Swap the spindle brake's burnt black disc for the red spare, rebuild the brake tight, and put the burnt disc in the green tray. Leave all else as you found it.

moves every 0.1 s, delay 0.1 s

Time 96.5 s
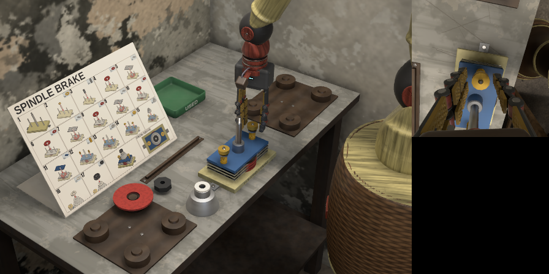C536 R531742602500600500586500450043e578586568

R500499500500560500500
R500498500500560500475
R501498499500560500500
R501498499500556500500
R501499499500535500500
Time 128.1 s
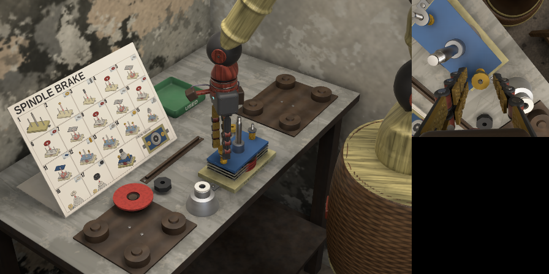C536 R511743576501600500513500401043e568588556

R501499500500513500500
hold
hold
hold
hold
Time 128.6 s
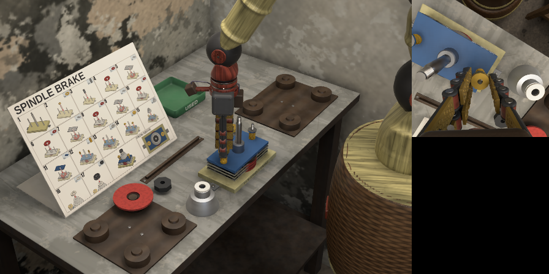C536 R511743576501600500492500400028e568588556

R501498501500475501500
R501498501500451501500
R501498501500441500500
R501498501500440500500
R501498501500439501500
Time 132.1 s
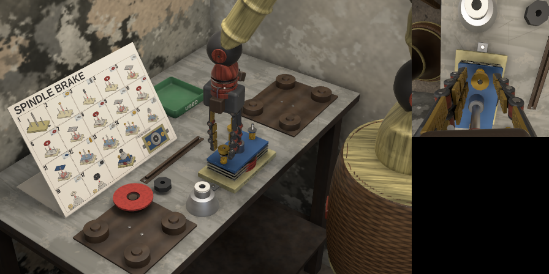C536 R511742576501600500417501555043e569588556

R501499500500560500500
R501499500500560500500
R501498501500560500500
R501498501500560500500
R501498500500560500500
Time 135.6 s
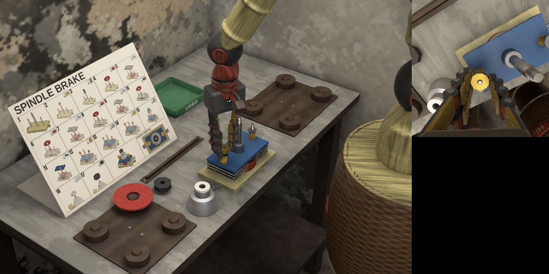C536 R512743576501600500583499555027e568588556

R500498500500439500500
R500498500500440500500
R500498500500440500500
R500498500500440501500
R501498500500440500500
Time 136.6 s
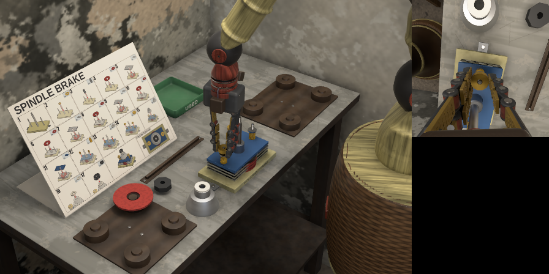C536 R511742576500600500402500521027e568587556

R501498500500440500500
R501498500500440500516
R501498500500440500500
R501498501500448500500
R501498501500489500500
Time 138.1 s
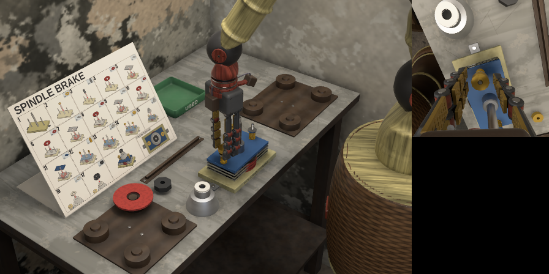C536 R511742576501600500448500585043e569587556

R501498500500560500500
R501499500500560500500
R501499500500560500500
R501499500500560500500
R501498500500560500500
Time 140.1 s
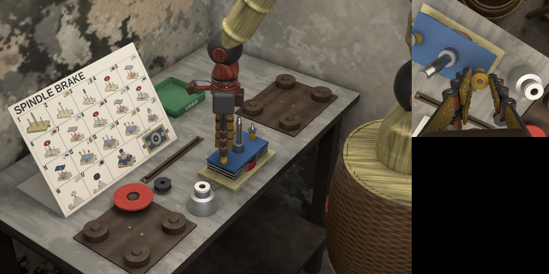C536 R511742575500600500492500400028e569587556

hold
R501499501500475500500
R501499501500451500500
R501499501500441500500
R501499501500440500500
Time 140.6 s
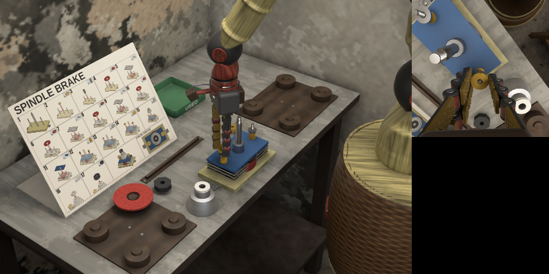C536 R511742575501600500547499412027e569587556

R501499501500439500500
R501499501500439501500
R500499501500440501500
R500499501500440500500
R500499501500439500500
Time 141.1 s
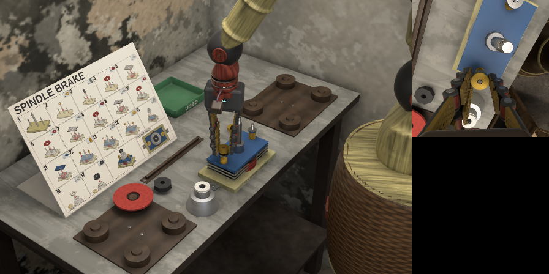C536 R512742575501600500600499492027e569587556

R500499501500439501500
R500499501500440501500
R500499501500440500500
R500499500500439500500
R500499500500439501500
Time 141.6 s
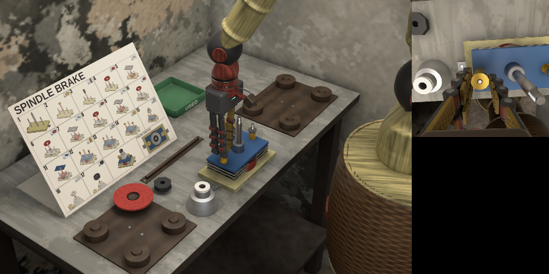C536 R512742576501600500542500591027e569587556

R500499500500440501500
R500499500500440500500
R500499500500439500500
R500499500500439501500
R500499499500440501500
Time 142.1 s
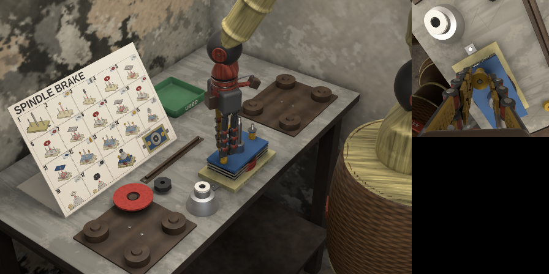C536 R511742576501600500446500584027e569587556

R501499499500440500500
R501499499500440500500
R501499499500440500500
R501499500500440500500
R501499500500440500517
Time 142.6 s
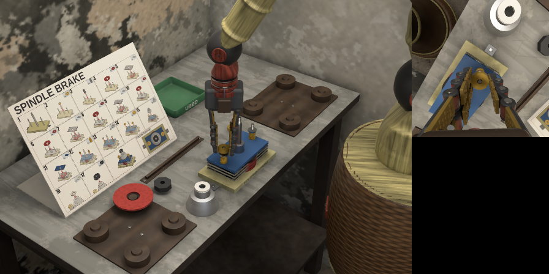C536 R511742576501600500401501489027e569587556

R501499500500440500500
R501499500500448500500
R501499500500487500500
R501499500500530500500
R501498500500552500500
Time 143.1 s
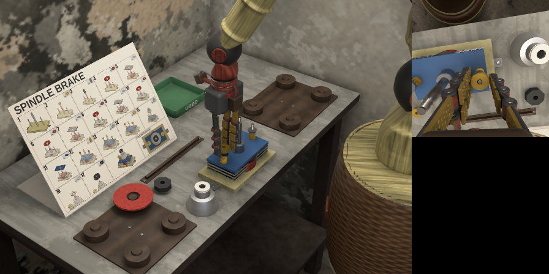C536 R511742576501600500427501432033e569587556

R502498501500556500500
R502498501500555500500
R501498500500555500500
R501499500500556500500
R501499500500556500500
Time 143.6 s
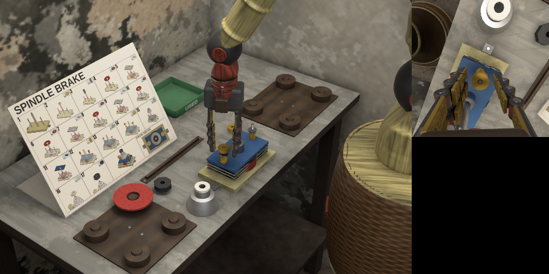C536 R511742576501600500407501537044e569587556

R501499500500555500500
R501498500500555500500
R501498500500556500500
R501498501500556500500
R501499501500555500500
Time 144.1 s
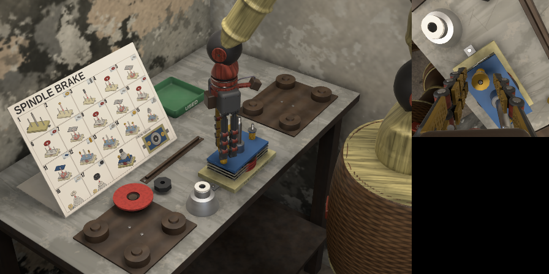C536 R511742576501600500483500599044e569587556

R501499500500555500500
R501499500500555500500
R501498500500556500500
R501498500500556500500
R501498500500555500500
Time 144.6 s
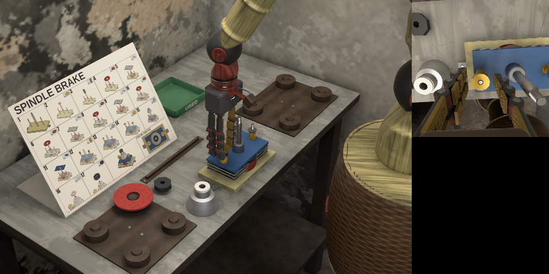C536 R511742576501600500569500573044e569587556

R501499500500555500500
R501499500500556500474
R501499501500556500500
R501498501500552500500
R502498500500532500500
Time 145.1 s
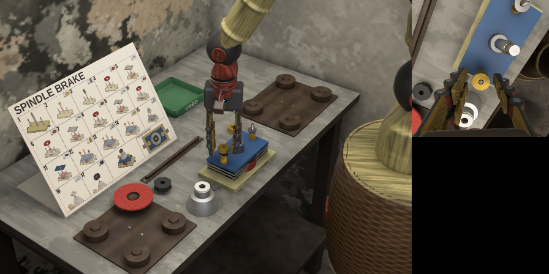C536 R511742576501600500598499479043e569587556

R502498500500512501500
hold
hold
hold
hold
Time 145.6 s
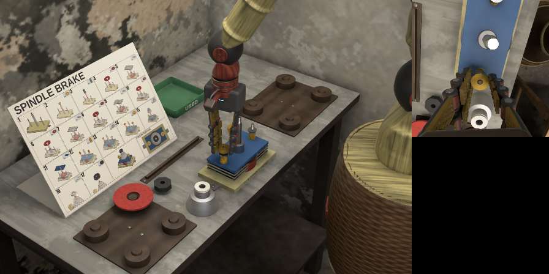C536 R512742576500600500592500460027e569587556

R500498500500477500500
R500498500500454500500
R500498500500444500500
R500498500500444500500
R500498500500444501500
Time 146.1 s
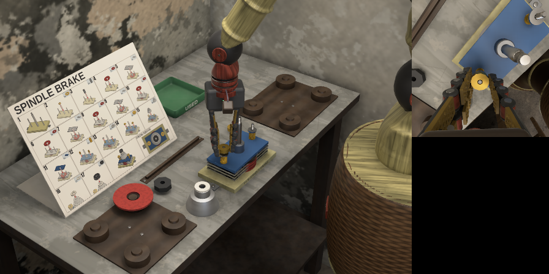C536 R512742576501600500597499523027e569587556

R500498500500444501500
R500498500500444500500
R500498500500444500500
R500498500500444501500
R500498500500444501500
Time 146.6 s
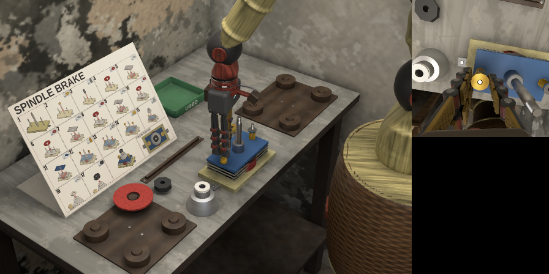C536 R511742576501600500521500598027e569587556

R501498500500444500500
R501498500500444500500
R501498500500444500500
R501498500500445500500
R501498500500445500500
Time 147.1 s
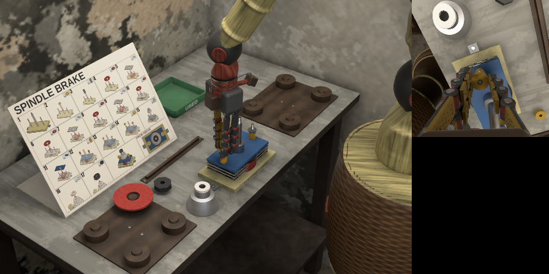C536 R511742576501600500434500575027e569587556

R501498500500444500500
R501498500500444500500
R501499500500444500500
R501499500500445500500
R502498500499445500500
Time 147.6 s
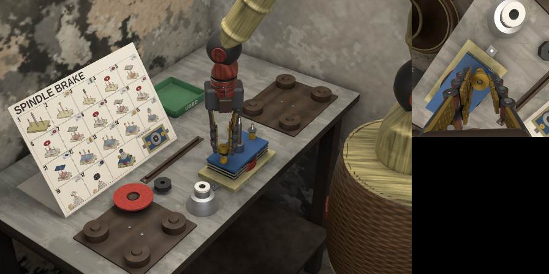C536 R511742576501600500402501483027e569587556

R501498500499444500500
R501498501500448501500
R501497500500467501500
R501496500
R501496501
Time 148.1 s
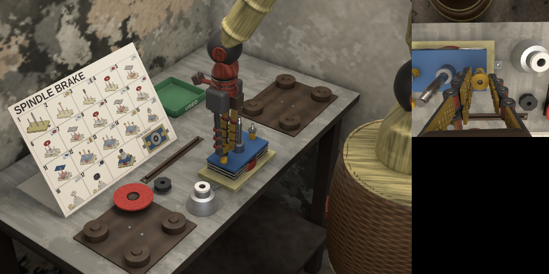C536 R511741576500600500444500417027e569587556

R501498501500500500500
hold
hold
R501493500
R500488500
R496485501
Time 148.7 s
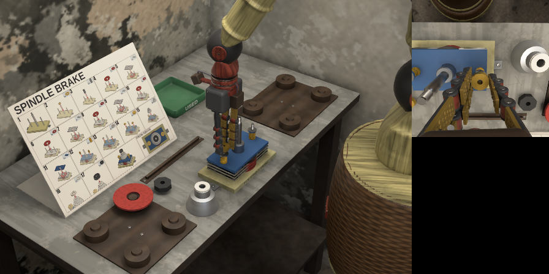C536 R511740576500600500444500417027e570587556

R490486502500502500500
R487491503500511500500
R486497503500522500500
R484500503500534500500
R480501503500543501500
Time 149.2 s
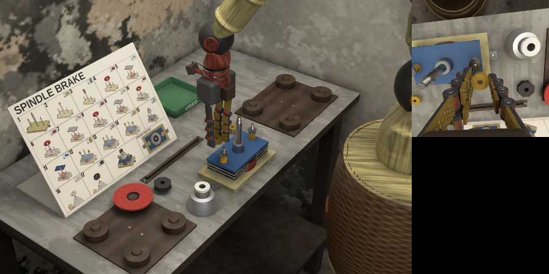C536 R506736576501600500431500427027e569586555

R476503504500548501500
R473505505500550500500
R472507505500550500500
R474508504500549501500
R480508503500545501500
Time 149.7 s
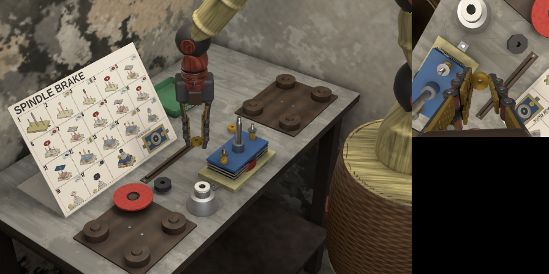C536 R492739578501600500400501505027e559592557

R486509503500539501500
R487513503500525500500
R488520502500512500500
R490530502
R495537501
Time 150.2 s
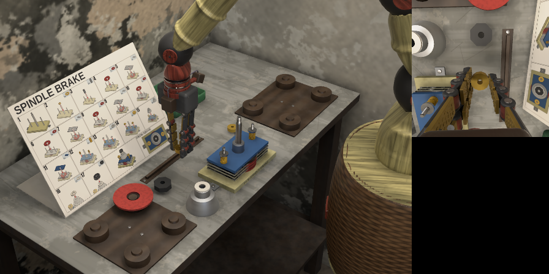C536 R482748579501600500420501559027e547602560

R499535501
R501528501
R502519500
R502510500
R500503500
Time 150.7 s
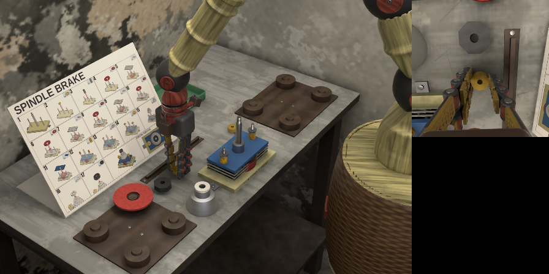C536 R481764580501600500420501559027e541610562

R501500500
hold
hold
R501499500500501500513
hold
hold
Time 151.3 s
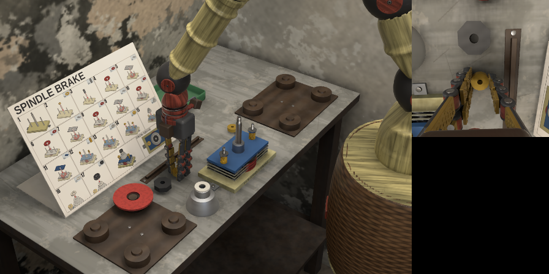C536 R481764580501600500420501560027e541610562

hold
hold
hold
hold
hold
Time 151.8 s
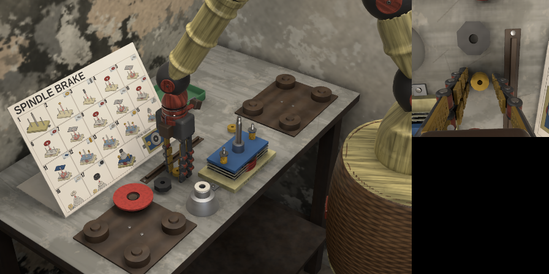C536 R481764580501600500420501560040e541610562

R501493500
R501487500
R501478501
R501472500
R503467500
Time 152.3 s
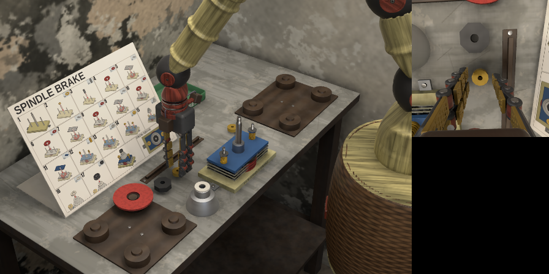C536 R481758580500600500420500560040e543607561

R506467499500500500494
R511468499
R518471498
R528474496
R537477495
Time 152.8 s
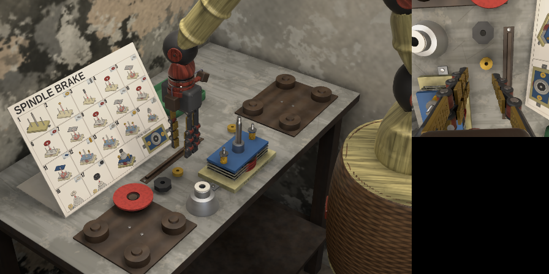C536 R487742579500600500420500560037e553596559

R544482494
R545487493
R540493494
R531498496
R518504498
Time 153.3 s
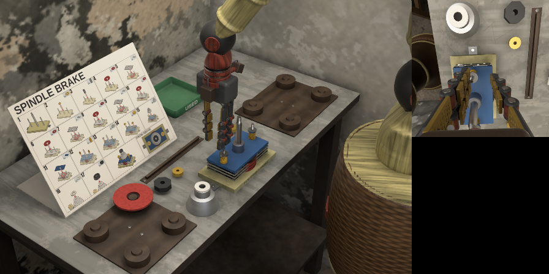C536 R508735576499600500420499560034e570585555

R508507499
R503505500
R501501500
hold
hold
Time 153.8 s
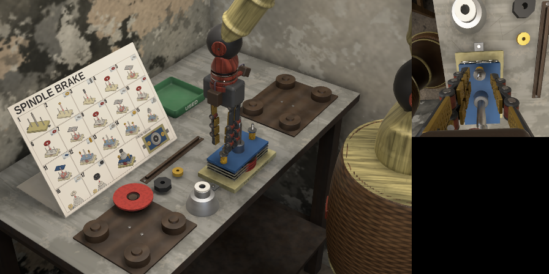C536 R511738576500600500420500560034e571585555

hold
hold
R501502501
R501505500
R502510500
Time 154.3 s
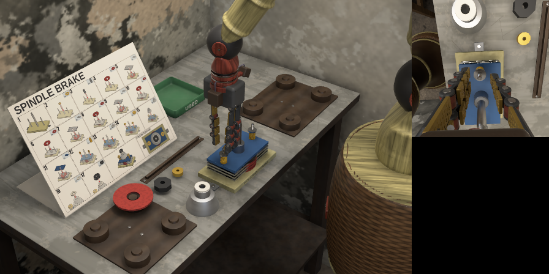C536 R511739576500600500420500560034e571586555

R501513500
R502511501
R501507501
hold
hold
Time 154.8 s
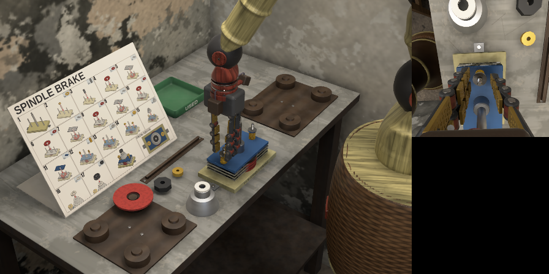C536 R511745576500600500420500560034e567589557

R501498500500500500481
R501499500
R501499500
hold
hold
hold
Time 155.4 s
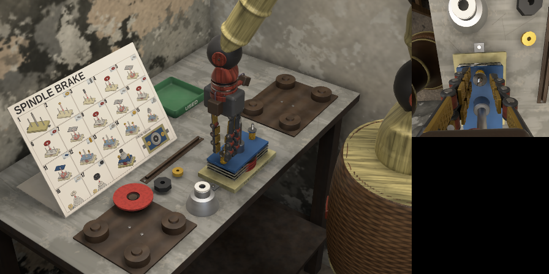C536 R511745576501600500420500560028e567589557

hold
hold
R501499500500500500492
hold
hold
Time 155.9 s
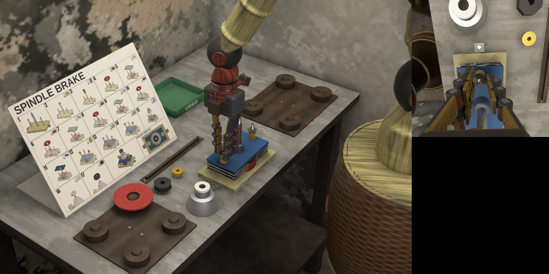C536 R511745576501600500420501560021e567589557

hold
hold
R501498500500500500504
hold
hold
hold
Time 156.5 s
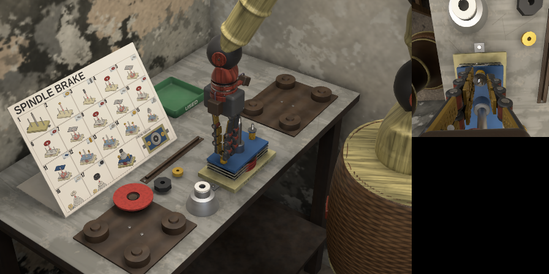C536 R511745576501600500420501560021e567589556

R501493501
R501487501
R500481501
R498479502
R488484508
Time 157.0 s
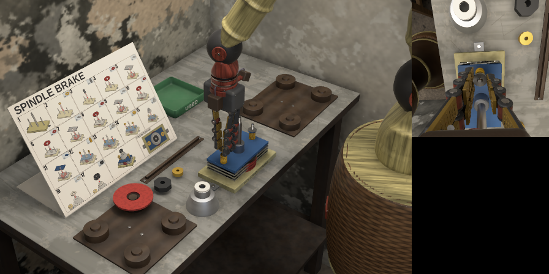C536 R511740576500600500420500560021e570586556

R477493516
R467505523
R461513526
R465522523
R473529518
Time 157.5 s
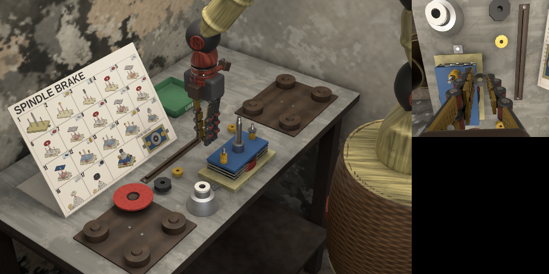C536 R497739584502600499420502560021e561591560

R484535512
R493538506
R500537501
R502532499
R502521499
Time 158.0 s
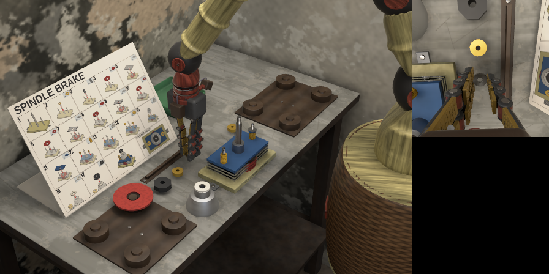C536 R489760590501600500420501560021e546607567

R501512499
R501504500
hold
hold
R501499500500500500513
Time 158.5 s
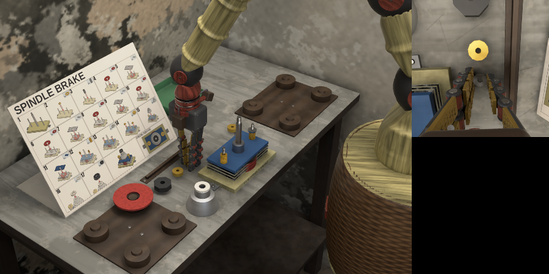C536 R489765590501600500420500560021e544609568

hold
hold
hold
hold
R502499499
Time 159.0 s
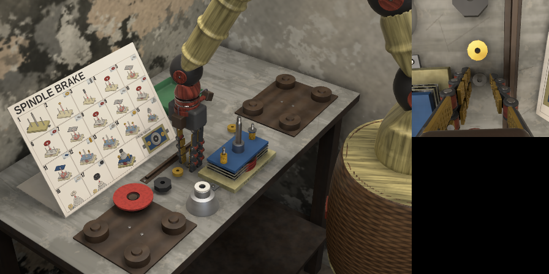C536 R488765590500600500420500560034e545609568

hold
hold
R501494499
R501486500
R501475500
R502467500
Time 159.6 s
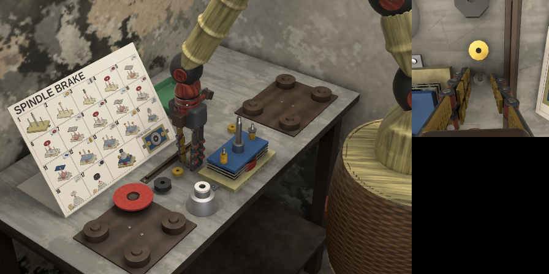C536 R488761590500600500420500560034e547606567

R504464498
R506464496500500500495
R513466491
R522468486
R532473480
